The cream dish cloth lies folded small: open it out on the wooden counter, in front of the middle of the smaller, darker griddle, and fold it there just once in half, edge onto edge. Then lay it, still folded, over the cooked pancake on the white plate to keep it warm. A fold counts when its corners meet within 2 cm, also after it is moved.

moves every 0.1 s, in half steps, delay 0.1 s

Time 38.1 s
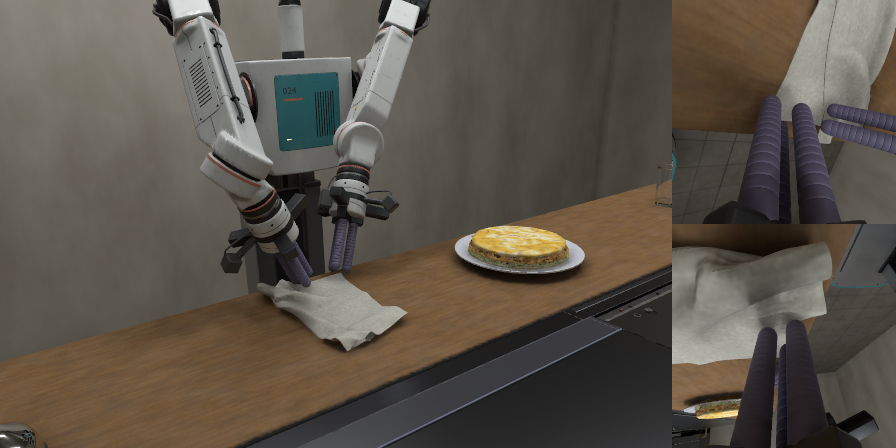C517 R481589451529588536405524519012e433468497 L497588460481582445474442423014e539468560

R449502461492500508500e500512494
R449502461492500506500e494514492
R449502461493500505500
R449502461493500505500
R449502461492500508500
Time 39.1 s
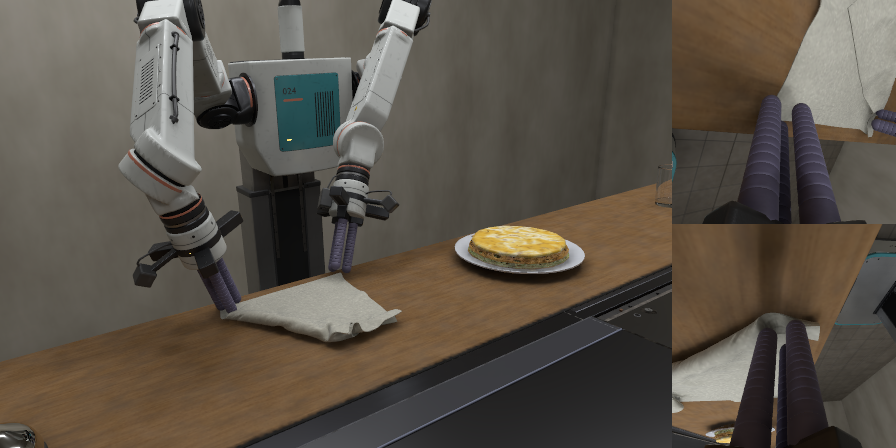C517 R453590429520595525403517517012e427473493 L497588460481582445474442423014e539468560

R462490472490494506506
R478482483487484505500
R491476493485474506511
R497472499485468506500
R498470501484468504505
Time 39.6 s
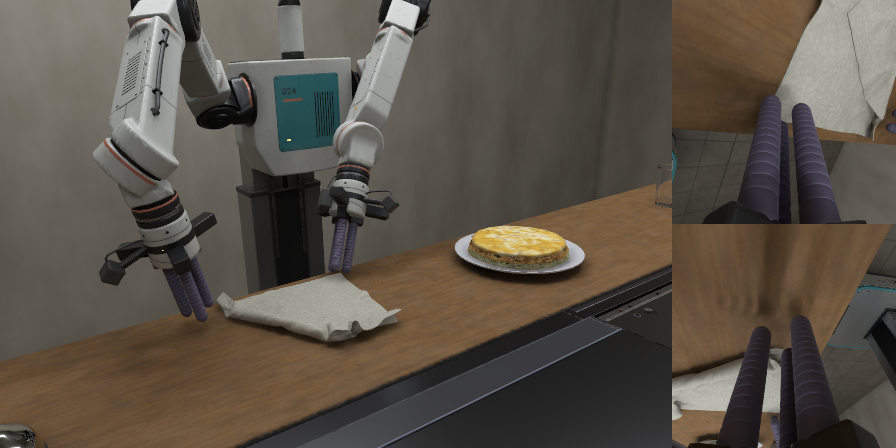C517 R445587422513598518401513504024e425472494 L497588460481582446474442423014e539468560

R496472502486470504500
R498474501486472504500
R500480500490478502500
R501486502494486502500
R501492502496494502500
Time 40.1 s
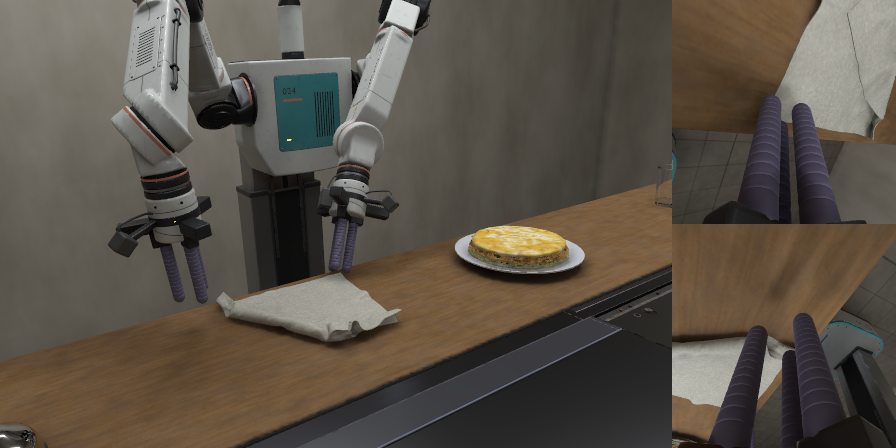C517 R444580421507599508403508475029e426464499 L497588460481582446474442423014e539468560

hold
hold
hold
R516496502502496495500 L499490498
R538494502504492490495 L500480494502498499507
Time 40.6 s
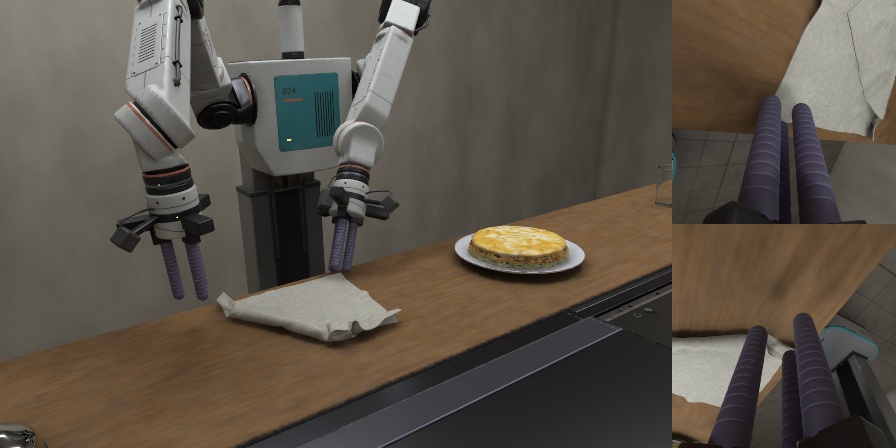C517 R444579421506600507404508472029e426463500 L497588460481582446474443423014e539468560

R558492504508488484500 L501482491505498507500
R575490503510484478490 L500488494509498516517
R584490504509482475500 L502492490516496522500
R587490505509480475495 L501492487520494526511
R586492508511480474500 L501494487519494529500
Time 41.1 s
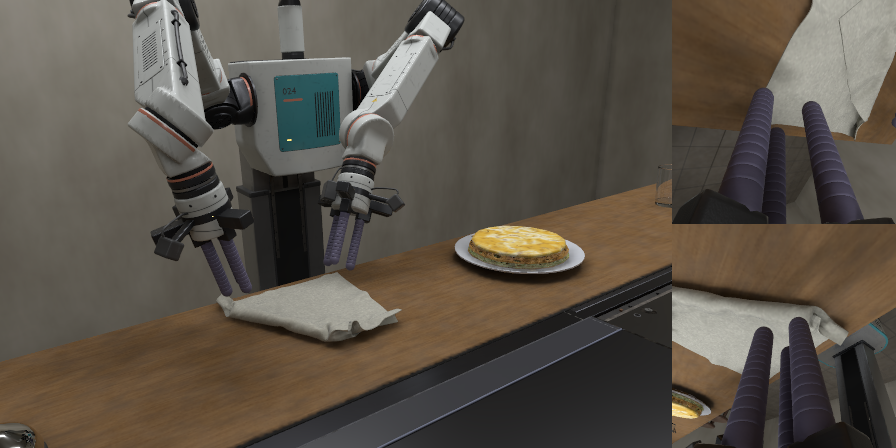C517 R463578421523596517413528460015e424469496 L496585457473584453483448416037e556478560

R583498513513482473500 L498494486519494529511
R588506524513488473500 L498494484519494529500e533590491
R593512535511492474500 L498494486519496529509
R593516541511492474500 L502496490518496527500
R588518544512494476500 L501498491516496522500
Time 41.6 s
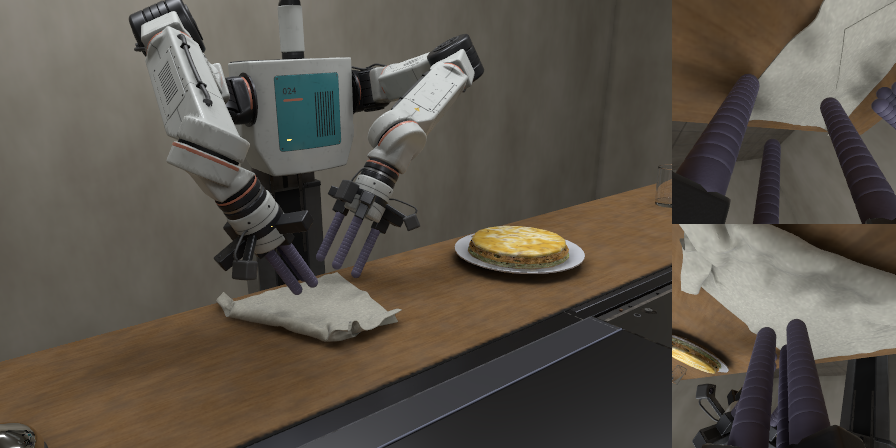C517 R488580426542585531429552454014e425481489 L496584452452582468500463407063e568501558

R570518538509496481500 L499504487508498514500
R553518532506496484500 L498512484503498507500
R534520525 L500518489
R519522520 L501518497
R510512513
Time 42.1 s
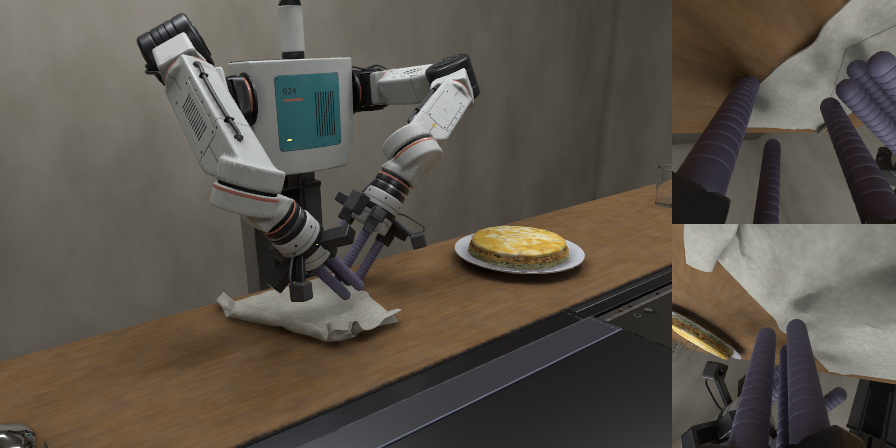C517 R504586434552577538438564455014e429489487 L496587448445579472505470405062e566511555

hold
hold
L500504504
R501500502
R498506501
R497512499
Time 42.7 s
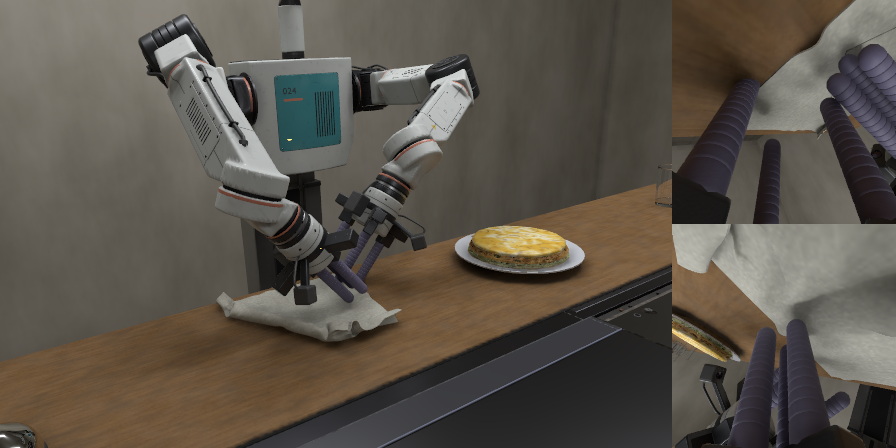C517 R505587435552576538438564455014e429490487 L496587448445579471505469405062e566511555

R493510488
R486502478
R481500471
R481500469497500503500
R478500464493500509500
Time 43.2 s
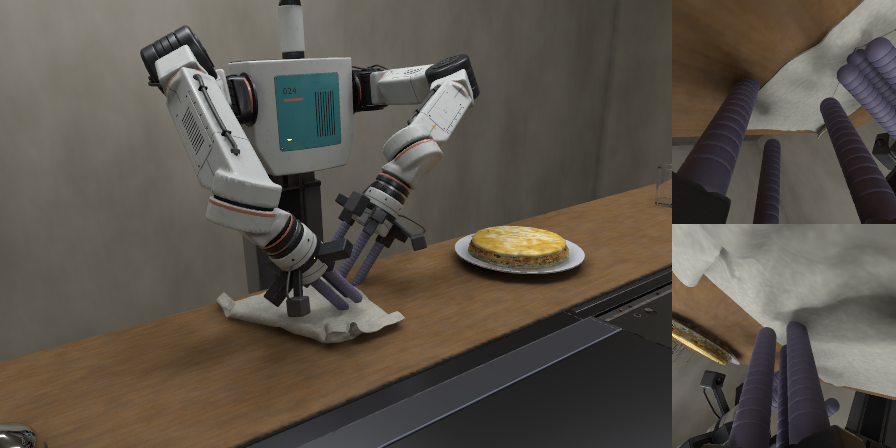C517 R502589430552576538438565455013e430496485 L496587448445578471505469405062e566511555

R476502458487500516500
R476502458484500520500
R477502460481500523500
R477502460479500528500
R476502458476500532500
